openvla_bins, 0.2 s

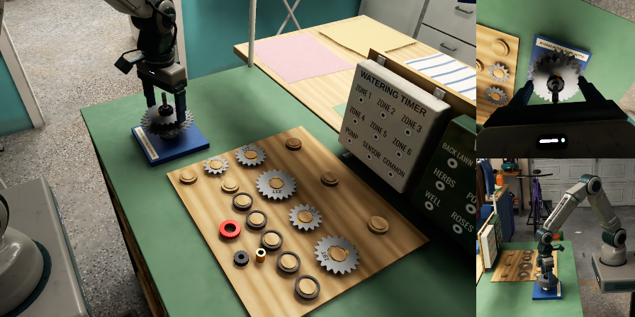R -171 -116 875, -2 76 65, -79 -42 46, 91. Base. Camera 1461, 1 -74 -67

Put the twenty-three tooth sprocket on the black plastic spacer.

128 131 131 129 128 127 187 128 128 128
